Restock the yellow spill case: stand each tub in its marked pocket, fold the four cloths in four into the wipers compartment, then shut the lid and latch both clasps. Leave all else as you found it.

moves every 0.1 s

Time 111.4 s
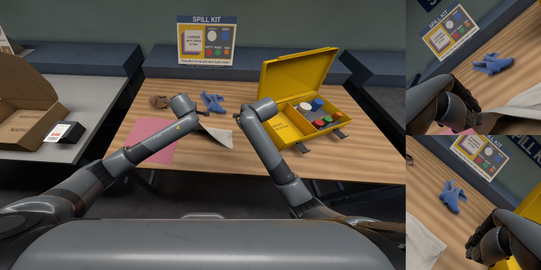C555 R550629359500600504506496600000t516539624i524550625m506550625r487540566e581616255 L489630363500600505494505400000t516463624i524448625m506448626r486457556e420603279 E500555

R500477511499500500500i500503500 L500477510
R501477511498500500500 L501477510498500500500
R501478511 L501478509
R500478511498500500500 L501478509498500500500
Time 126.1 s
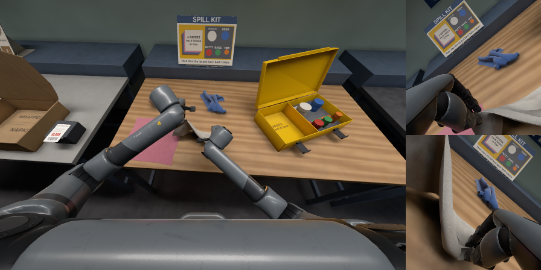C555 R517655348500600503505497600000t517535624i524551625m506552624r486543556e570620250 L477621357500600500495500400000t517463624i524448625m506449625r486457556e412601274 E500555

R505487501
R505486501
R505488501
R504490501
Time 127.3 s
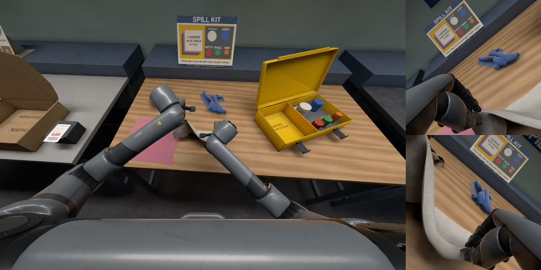C555 R520647349500600503505497600000t517535624i524551625m506552624r486543556e571619252 L477621358500600500495500400000t517463624i524448625m506449625r486457556e412601275 E500555

R509486506 L504497503
R512481507 L505496504
R513478508 L506495506
R513478508 L507494507
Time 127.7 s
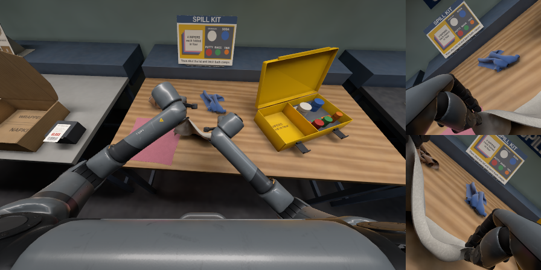C555 R524639352500600503505497600000t517535624i524551625m506552624r486543556e573618255 L479619360500600500495500400000t517463624i524448625m506449625r486457556e413600277 E500555

R514478508 L507493508
R515478509 L507493508
R515479509 L508492508
R515480509 L508493508
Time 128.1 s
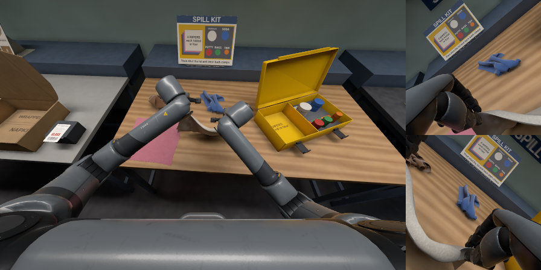C555 R531630355500600503505497600000t517535624i524551625m506552624r486543556e574617259 L482616363500600500495500400000t517463624i524448625m506449625r486457556e417599281 E500555

R516480510 L508492508
R517482511499501500500 L508493508
R518483511 L508493508
R519484511499500500500 L508493508
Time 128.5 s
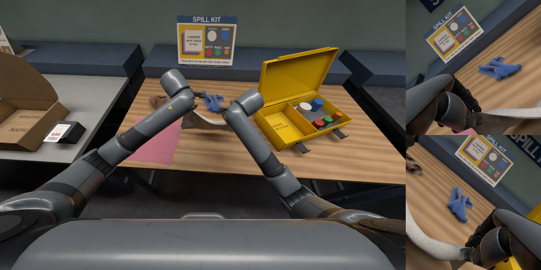C555 R538622360500600502506498600000t517535624i524551625m506552624r486543556e576614264 L485613367500600500495500400000t517463624i524448625m506449625r486457556e420597285 E500555

R519484511 L508493507
R519485511499500500500 L507494506
R519485511 L505494506
R517486510 L504496505
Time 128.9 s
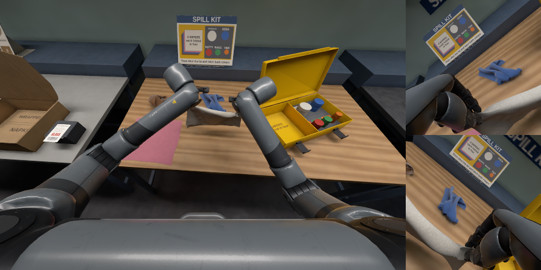C555 R546616365500600501506499600000t517535624i524551625m506552624r486543556e578611268 L488610370500600500495500400000t517463624i524448625m506449625r486457556e423595289 E500555

R513488508 L504497504
R510492505 L503498502
R505496503 L501498501
Re504497502
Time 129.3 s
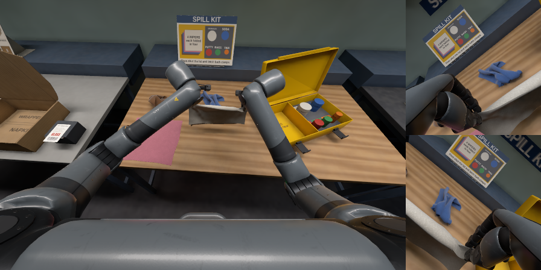C555 R550612367500600501506499600000t517535624i524551625m506552624r486543556e580609271 L489609371500600500495500400000t517463624i524448625m506449625r486457556e425594290 E500555

hold
hold
R500500499499500500500
hold
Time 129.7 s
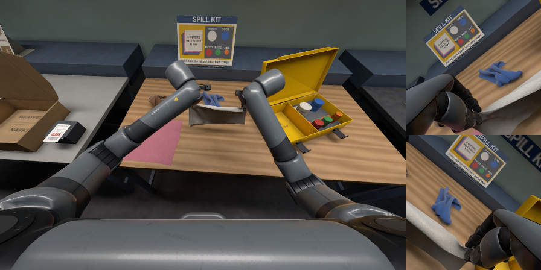C555 R551612367500600500506500600000t517535624i524551625m506552624r486543556e581609271 L489609371500600500495500400000t517463624i524448625m506449625r486457556e425594290 E500555

hold
R500502504 L500503504
R501504510 L500506509
R501507516 L501509514
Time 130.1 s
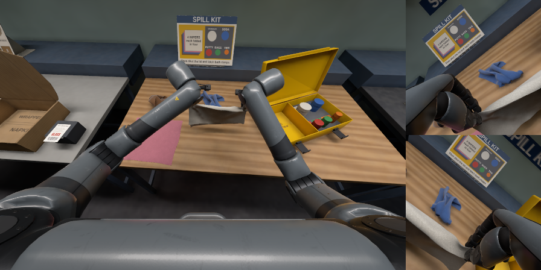C555 R551613370500600500506500600000t517535624i524551625m506552624r486543556e580608273 L489611373500600500495500400000t517463624i524448625m506449625r486457556e425594291 E500555

R502510519 L501513518
R502513519 L501517515
R501516514 L501520508
R500517501 L500520496
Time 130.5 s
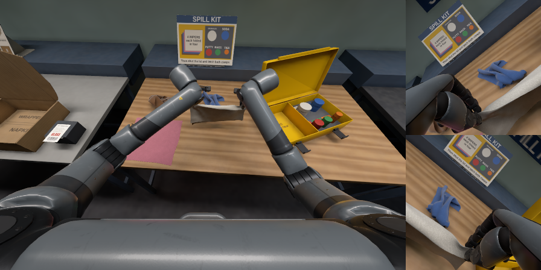C555 R551617376500600499506501600000t517535624i524551625m506552624r486543556e579607275 L490616378500600500495500400000t517463624i524448625m506449625r486457556e428594291 E500555

R499518488 L499519485
R499517481 L498518480
R499517480 L498518479
R499518481 L499518481e490509486
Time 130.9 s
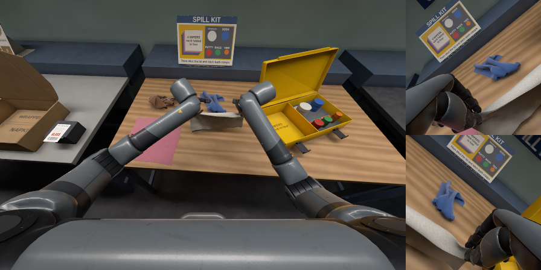C555 R551626371500600500506500600000t517535624i524551625m506552624r486543556e580611268 L489626372500600500495500400000t517463624i524448625m506449625r486457556e425599285 E500555

R499519481 L499518481
R499518481501500500500 L499518481501500500500
R499517481 L499518480502500500500
R499517480502500500500 L498518480503500500500
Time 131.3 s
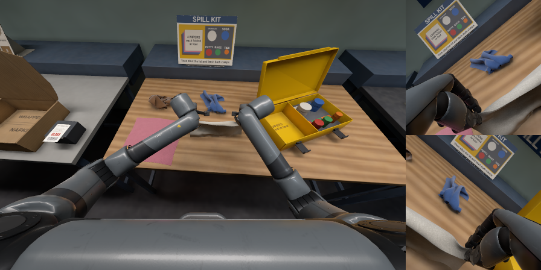C555 R551634363500600501506499600000t517535624i524551625m506552624r486543556e581615258 L489634363500600502495502400000t517463624i524448625m506449625r486457556e421603278 E500555

R498517480504500500500 L498518481504500500500
R499518480505500500500 L498519481505500500500
R499518480507500499500 L499519480507500500500
R499518479508500499500 L499518480508500500500
